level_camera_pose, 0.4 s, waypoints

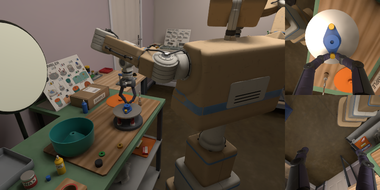R 554 339 1133, 0 100 0, -93 0 -36, 126, tips 0 -74 146, 0 74 147. L -91 507 941, -1 100 -7, -99 0 10, 10, tips 0 14 145, 0 -12 146. Base. Camera 1495, -1 45 90, 100 1 0
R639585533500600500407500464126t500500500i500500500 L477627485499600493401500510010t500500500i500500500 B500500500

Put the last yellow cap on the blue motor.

L477629485499600493401500511000t500493497i500511495
